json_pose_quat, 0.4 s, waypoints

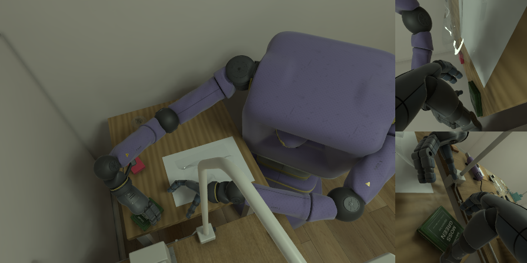R 643 -377 53, 12 -1 -99, 20 98 1, 83, tips 17 -11 104, 26 92 107, 7 92 107. L 566 -285 51, 72 -46 -52, 48 87 -11, 83, tips 17 11 104, 26 -92 107, 7 -92 107. Camera 797 -69 849, -52 -29 -81, -44 90 -4
{"right": {"position": [0.643, -0.377, 0.053], "rotation": [0.059, 0.099, 0.993, -0.001], "gripper": 0.083, "thumb": [0.017, -0.011, 0.104], "index": [0.026, 0.092, 0.107], "middle": [0.007, 0.092, 0.107]}, "left": {"position": [0.566, -0.285, 0.051], "rotation": [0.459, 0.193, 0.851, -0.166], "gripper": 0.083, "thumb": [0.017, 0.011, 0.104], "index": [0.026, -0.092, 0.107], "middle": [0.007, -0.092, 0.107]}}

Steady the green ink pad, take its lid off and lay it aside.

{"right": {"position": [0.645, -0.377, 0.052], "rotation": [0.058, 0.099, 0.993, 0.000], "index": [0.026, 0.092, 0.106], "middle": [0.007, 0.092, 0.106]}, "left": {"position": [0.570, -0.289, 0.051], "rotation": [0.466, 0.194, 0.848, -0.163]}}
